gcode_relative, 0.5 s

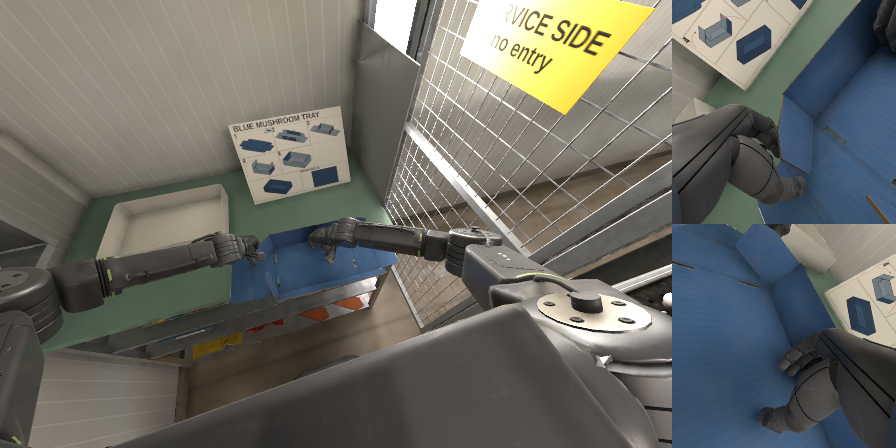R 502 -80 15, 1 0 -100, 78 62 0, 46, tips 12 11 104, 17 68 105, 4 70 105, -10 68 102, -23 70 92. L 516 129 57, -9 3 -100, -97 22 9, 31, tips 13 -18 104, 17 -62 105, 4 -61 105, -11 -61 102, -23 -63 92. Base. Camera 119 -20 702, 56 -17 -81, -29 -96 0

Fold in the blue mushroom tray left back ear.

T1 G91 G1 X-0.1 Y-0.1 Z0.0 A0.0 B0.0 C0.0 S30.6
T1 M100 (thumb) 0.7 -0.4 1.1
T1 M100 (middle) -0.4 -2.1 -0.1
T2 G91 G1 X34.1 Y-66.5 Z-3.1 A-1.0 B-5.8 C0.1 S30.6
T2 M100 (index) 0.0 1.4 0.0
